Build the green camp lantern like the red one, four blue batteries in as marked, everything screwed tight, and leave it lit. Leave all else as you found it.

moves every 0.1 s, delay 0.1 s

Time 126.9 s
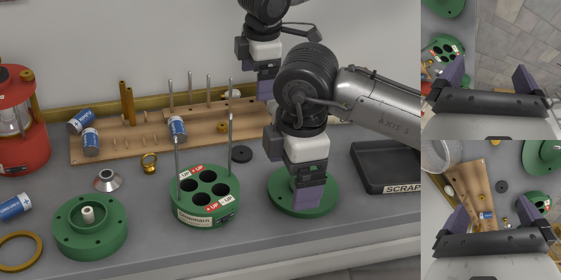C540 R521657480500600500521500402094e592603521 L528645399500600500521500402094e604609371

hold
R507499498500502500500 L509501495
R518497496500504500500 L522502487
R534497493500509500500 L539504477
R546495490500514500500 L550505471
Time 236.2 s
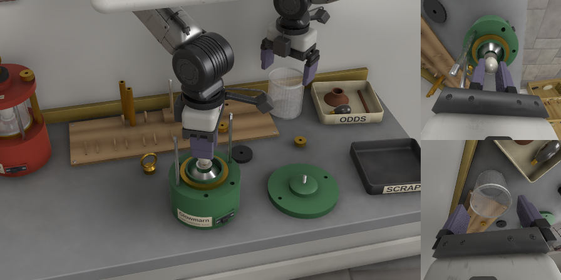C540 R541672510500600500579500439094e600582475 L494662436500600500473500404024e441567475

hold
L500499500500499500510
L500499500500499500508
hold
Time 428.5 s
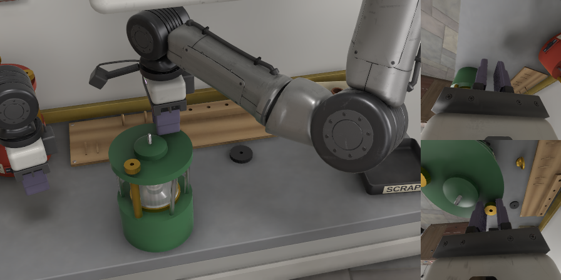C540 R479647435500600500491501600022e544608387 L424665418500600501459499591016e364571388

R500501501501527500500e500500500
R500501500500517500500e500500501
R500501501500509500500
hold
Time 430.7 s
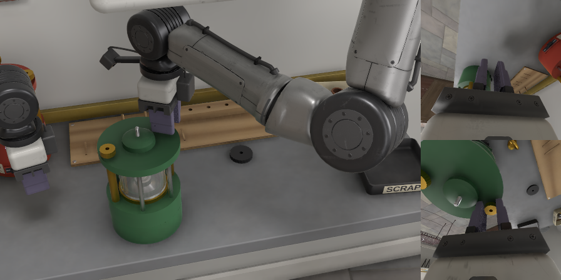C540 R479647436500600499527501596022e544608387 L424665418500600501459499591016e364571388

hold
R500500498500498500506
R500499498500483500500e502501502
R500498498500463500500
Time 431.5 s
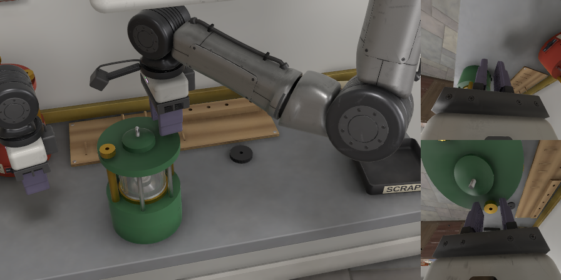C540 R479647435500600501446500584034e552613401 L424665418500600501459499591016e364571388

R500500500500447500500
R500500501500448500500e513503546
R499500500499448500500e511500552
R500500500499447500500
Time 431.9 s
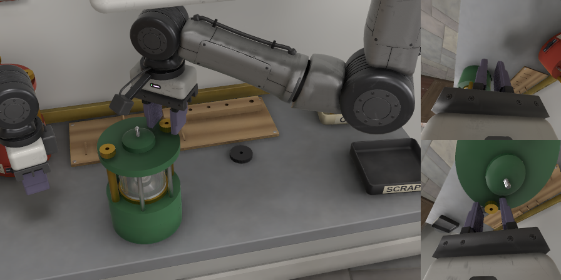C540 R479647435500600501403500523034e558614421 L424665418500600501459499591016e364571388

R500500501500447500500
R500500500500447500500e503493545
R499500500500448500500
R500500501500448500493
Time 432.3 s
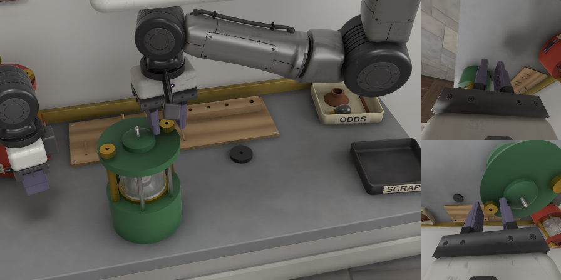C540 R479647436500600501415500448034e560612440 L424665418500600501459499591016e364571388

R500501499499463500500
R500502500499484500483
hold
R500501500500500500500
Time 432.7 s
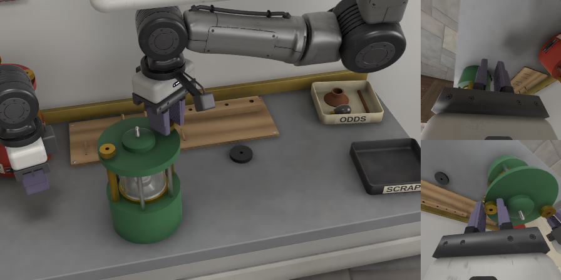C540 R479647435500600500437500422024e560609447 L424665418500600501459499591016e364571388

hold
hold
R500501500500501500490
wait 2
R500501500500522500500e501505486
R499501499500544500500
R499501499500554500500
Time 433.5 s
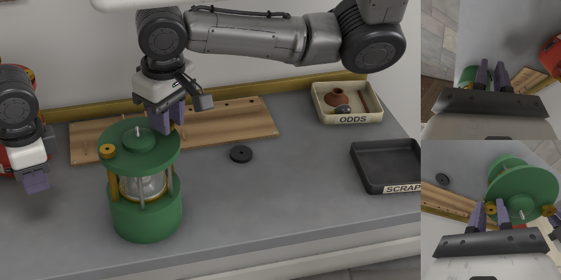C540 R479647435500600500423500436023e560611441 L424665418500600501459499591016e364571388

R499501500500555500500
R499501500500554500500e497506457
R499501500500555500500
R499501500500555500500
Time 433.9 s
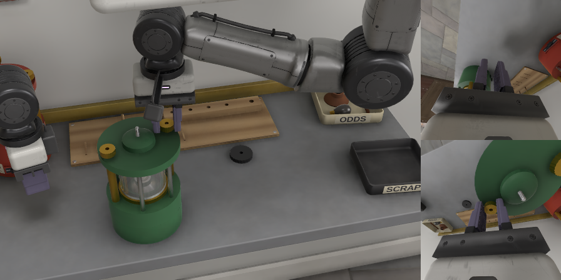C540 R479647435500600501400500508023e558614423 L424665418500600501459499591016e364571388

R499501500500555500500e490500456
R499501500500555500500
R499501501500555500500
R499501501500555501500e482492456
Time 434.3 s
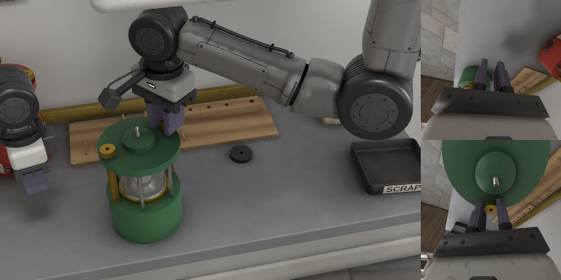C540 R479647435501600501435500576023e553613404 L424665418500600501459499591016e364571388

R499501501500554501500
R499501501500548501500e482490465
R499501501500540500500
R499501501500530500500e491494485
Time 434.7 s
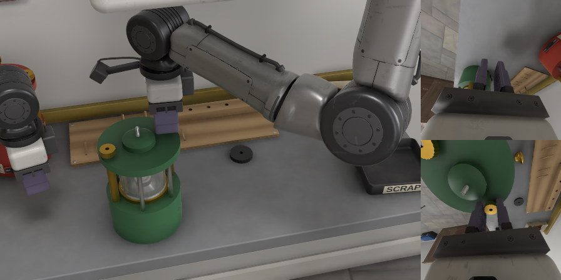C540 R479647436501600500500500600023e545609390 L424665418500600501459499591016e364571388

R499501501500522500500
R500501501500512500500
hold
hold
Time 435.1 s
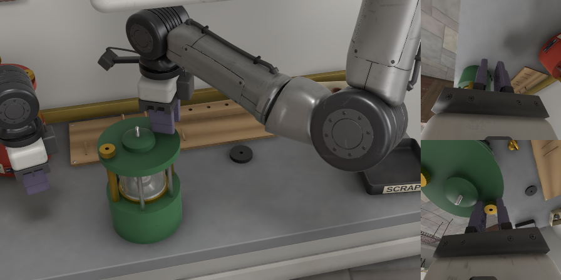C540 R479647436501600500524500597023e544608387 L424665418500600501459499591016e364571388

R500500500500500500500
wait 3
R500500500500500500510
R500500500500500500504
hold
hold
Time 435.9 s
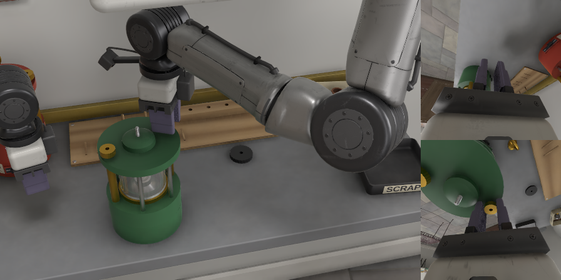C540 R479647436501600500524500597028e544608387 L424665418500600501459499591016e364571388

R500500500500499500507
R500499500500486500500
R501499500500468500500
R501500500500471500496e515508522
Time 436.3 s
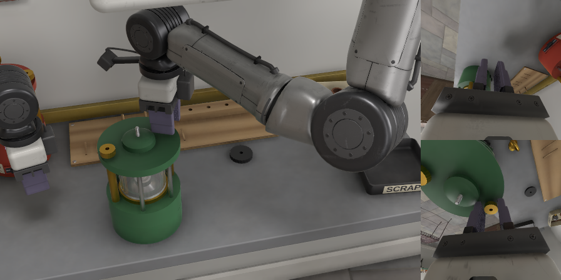C540 R479647435500600500510500600034e547610391 L424665418500600501459499591016e364571388

R501502500500487500482
hold
hold
hold
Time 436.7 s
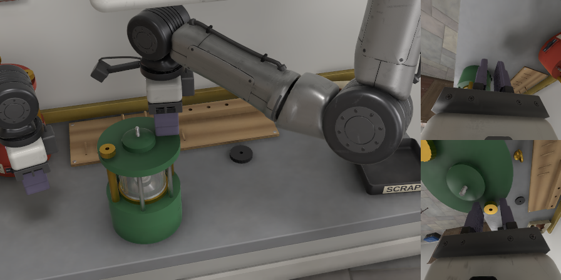C540 R479647435500600500490500600025e549611394 L424665418500600501459499591016e364571388

hold
hold
hold
R500500500500500500490
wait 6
R500500500500513500500
R500500500500526500500
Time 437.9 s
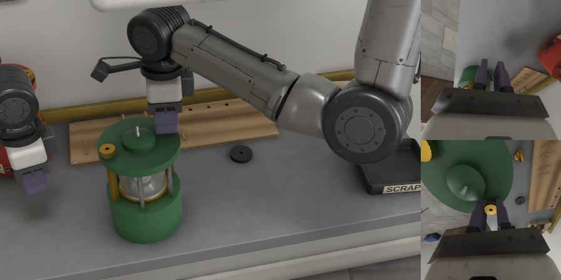C540 R479647435500600500497500600022e548610393 L424665418500600501459499591016e364571388

R500500500500527500500
R500500500500520500500e492495487
R500500500500511500500
hold
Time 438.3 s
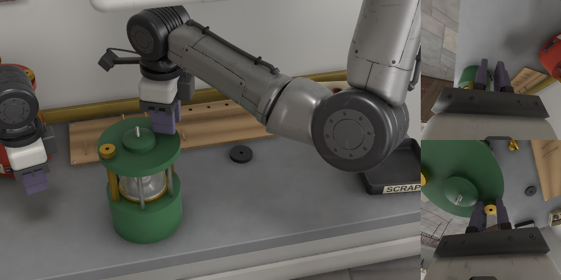C540 R479647435501600500525500597022e544608387 L424665418500600501459499591016e364571388

hold
R500500500500501500510
R500500500500501500505
hold
hold
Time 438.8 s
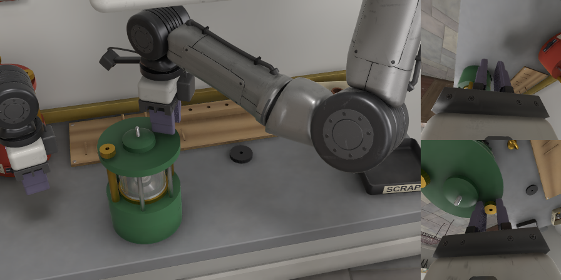C540 R479647436501600500526500597027e544608387 L424665418500600501459499591016e364571388

R500500499500497500507
R500499499500480500500
R500498500500465500500e516510526
R500500501500473500500
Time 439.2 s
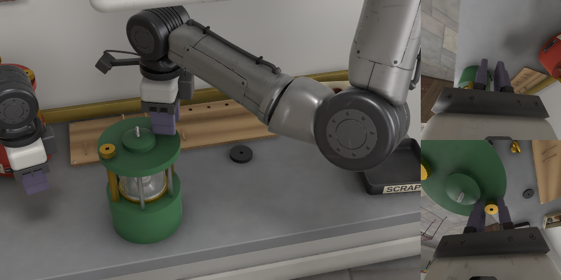C540 R479647435500600500500500600027e547610392 L424665418500600501459499591016e364571388

R500502501499489500490
hold
hold
hold
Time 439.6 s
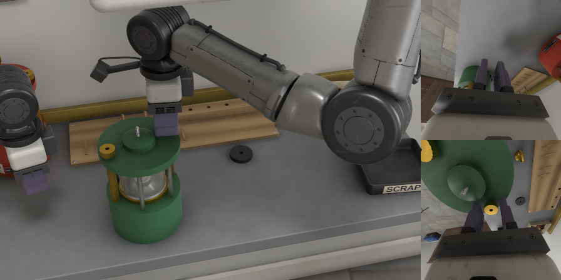C540 R479647436500600500490500599031e548611394 L424665418500600501459499591016e364571388

hold
R500500500
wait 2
R500500500501514500490
R500500500501526500500
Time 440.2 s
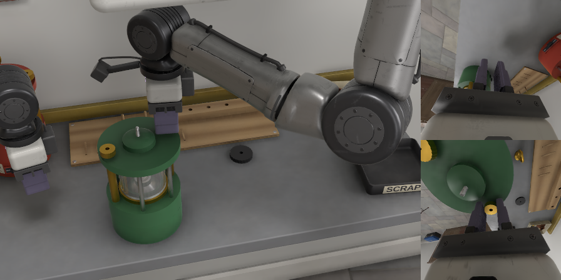C540 R479647435500600500492500600024e548610393 L424665418500600501459499591016e364571388

R500500500500527500500e490493481
R500500500500520500500
R500500500500511500500
hold
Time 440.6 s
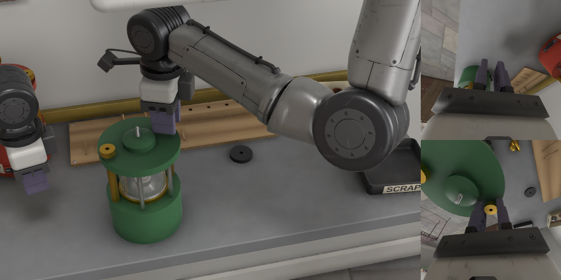C540 R479647435500600500524500597023e544608387 L424665418500600501459499591016e364571388

hold
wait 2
R500500500500501500510
R500500500500501500504
hold
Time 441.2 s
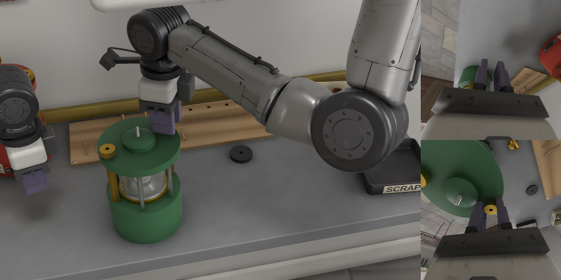C540 R479647435500600500525500597023e544608387 L424665418500600501459499591016e364571388

hold
hold
hold
R500499500500490500507
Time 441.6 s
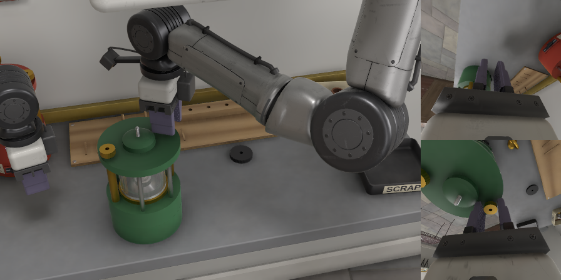C540 R479647435500600500526500597027e544608387 L424665418500600501459499591016e364571388

R500498499500471500500
R500499500501467500500e516510525
R501501500500481500500
R500502500500495500483
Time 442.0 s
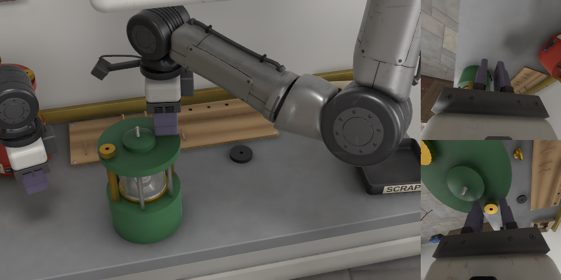C540 R479647435501600500491500600034e549611394 L424665418500600501459499591016e364571388

hold
R500501500500500500500
hold
hold
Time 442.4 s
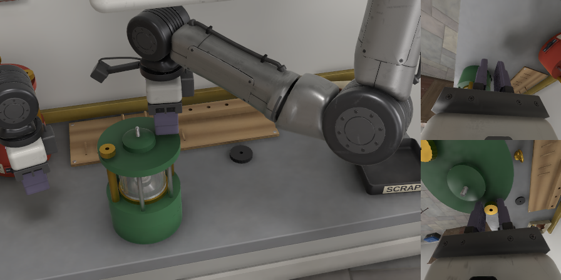C540 R479647435500600500490500600023e549611394 L424665418500600501459499591016e364571388

hold
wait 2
R500500500500513500490
R500500500500526500500
R500500500500527500500
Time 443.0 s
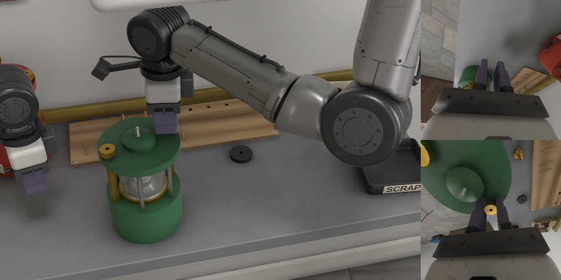C540 R479647435501600500507500600023e546610390 L424665418500600501459499591016e364571388

R500500500500520500500e492494487
R500500500500512501500
hold
hold
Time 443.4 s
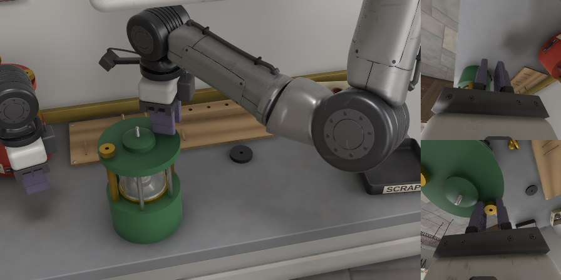C540 R479647435500600500525500597023e544608387 L424665418500600501459499591016e364571388

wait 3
R500500500500501500510
R500500500500501500506
hold
hold
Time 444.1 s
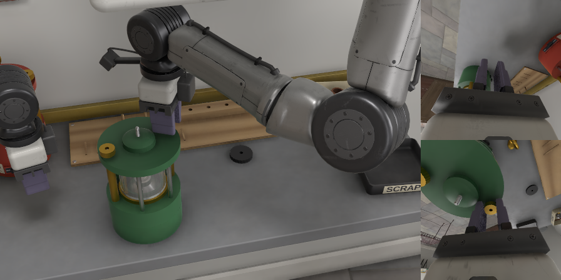C540 R479647435500600500525500597024e544608387 L424665418500600501459499591016e364571388

hold
hold
hold
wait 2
R499500499499496500500
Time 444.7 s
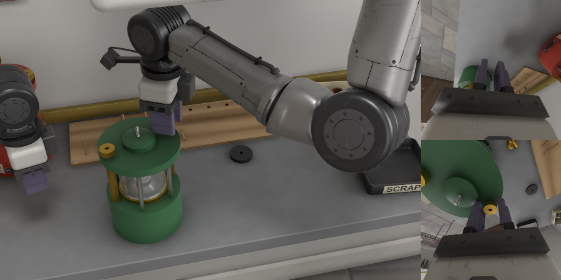C540 R479647435500600500526499597028e544608387 L424665418500600501459499591016e364571388

R499499499499478500500
R500498499500458500500e519512531
R501498500501448500500
R501499501500446500500e521511544
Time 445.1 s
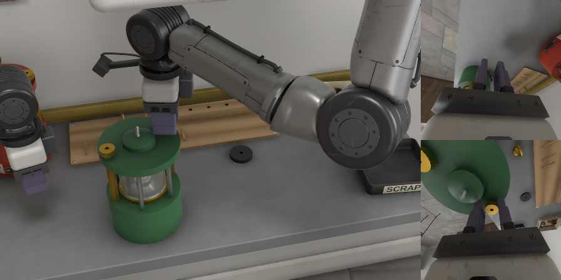C540 R479647435501600500486500599029e550612397 L424665418500600501459499591016e364571388

R500500500499446500500
R501501501500450500500
R500503500500468500500
R500504500499488500488
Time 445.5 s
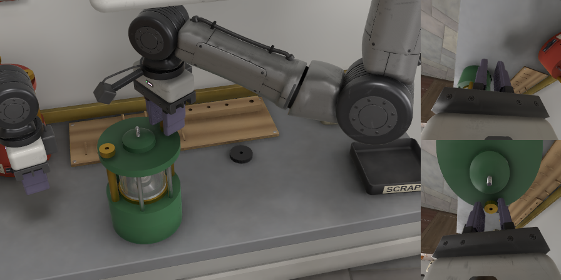C540 R479647435500600501423500563029e556614412 L424665418500600501459499591016e364571388

hold
R500502500
R500501500
hold
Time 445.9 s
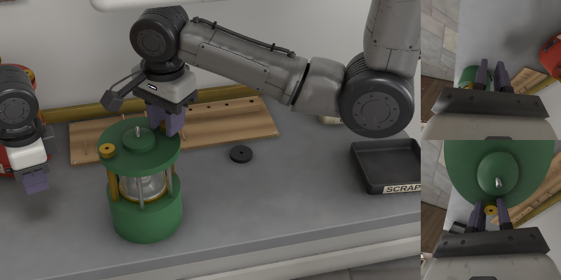C540 R479648435500600500420500560024e556614412 L424665418500600501459499591016e364571388

hold
hold
R500501500500500500490
Re502500503
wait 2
R500501500500508500500
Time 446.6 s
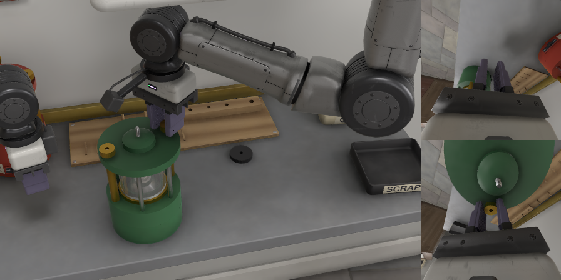C540 R479648435500600500420500560023e557614413 L424665418500600501459499591016e364571388

R500501500500516500500
R500501500500521500500
R500501500500521500500
R500501500500521500500e495499485
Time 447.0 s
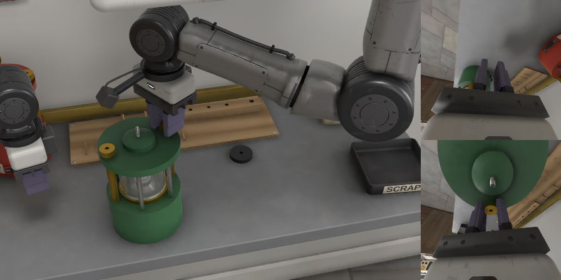C540 R479648435500600500433500574023e555614407 L424665418500600501459499591016e364571388

R500501500501520500500
R500501500500513500500
hold
R500501500500503500500
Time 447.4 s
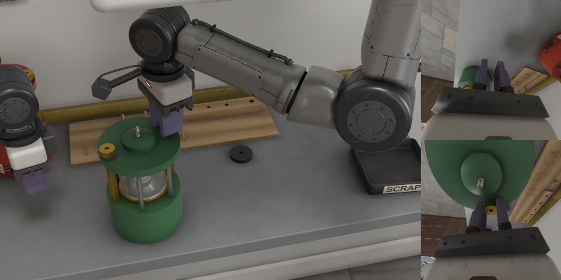C540 R479648435500600500449500586022e553613404 L424665418500600501459499591016e364571388

hold
R500501500500502500540
R500501500500502500540
R500501500500502500540
R500501500500502500540
R500500500500502500540
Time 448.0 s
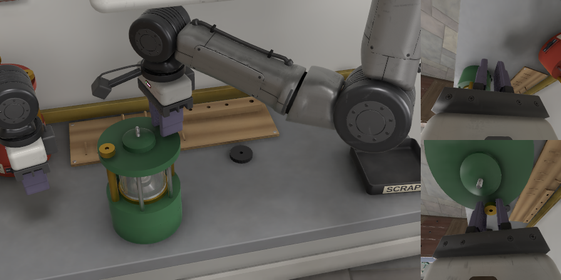C540 R479648435500600500450500587030e553613403 L424665418500600501459499591016e364571388

R500499500500501500533
R500500500
hold
hold
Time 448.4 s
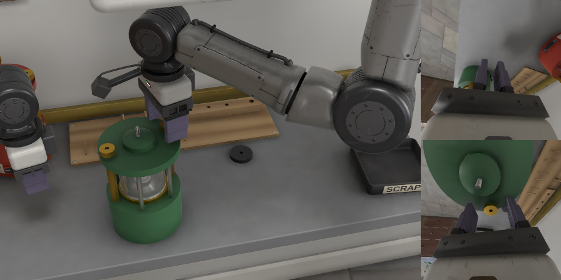C540 R479648435500600500451500587066e553613403 L424665418500600501459499591016e364571388

hold
R500500500500501500500
R499500499500506500500
R498500498500513500500
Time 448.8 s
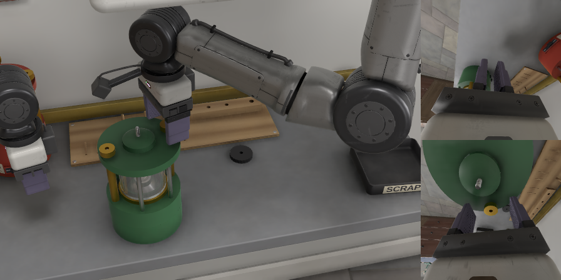C540 R479648435500600500453500588068e553613402 L424665418500600501459499591016e364571388

R497500498500519500500
R497500498500524500500e490495483
R497500498500526500500
R497500498500526500500
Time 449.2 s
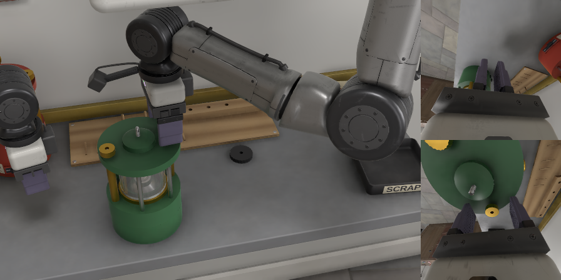C540 R478648434500600500481500598068e549611395 L424664418500600501459499591016e364571388

R496501498500525500500
R494501498501525500500e488494484
R493502498501526500500e494498494
R493503499501526500500e498500501
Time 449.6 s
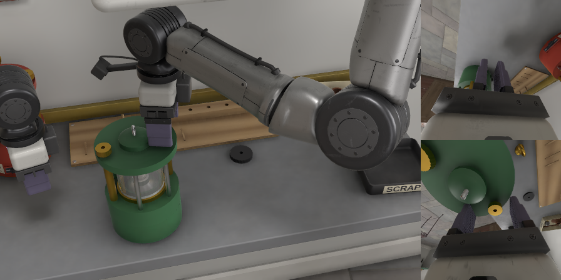C540 R477648433501600499517501598068e544609388 L424665418500600501459499591016e364571388

R495503500501522500500e497499499
R495503502502513501500e498499498
Re500501499
hold
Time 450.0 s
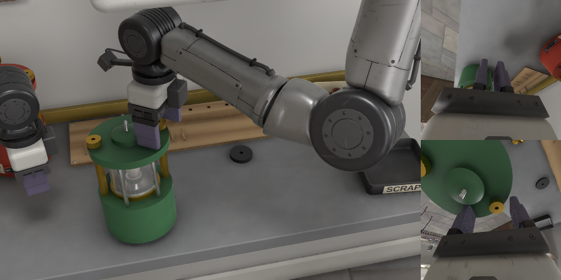C540 R476647431501600497541502591069e543608388 L424665417500600501459499591016e364571388

hold
hold
hold
hold
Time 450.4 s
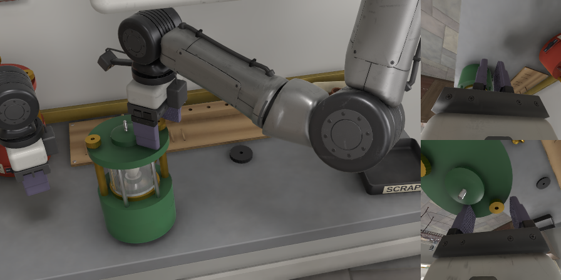C540 R476647431501600497541502591069e543608388 L424665417500600501459499591016e364571388

hold
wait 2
R498504505504498501500
R498504505504495501500
R498504505504493501500e502500501
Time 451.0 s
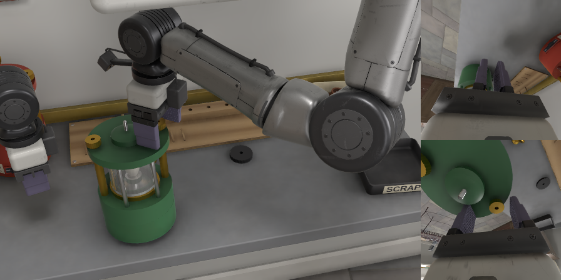C540 R476648432500600498538502593068e544609388 L424665417500600501459499591016e364571388

R497504505504492501500e501499500
R497504504503491501500e500499498
R497504503503491501500e501500500
R497504502503492500500e501500499
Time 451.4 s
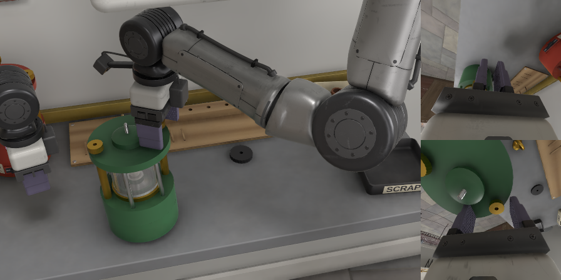C540 R476648432500600499526501597068e544608388 L424665418500600501459499591016e364571388

R498504502503492500500e500500499
R497504502502493500500e499499497
R497503502502493501500e499499498
R496503502502493501500
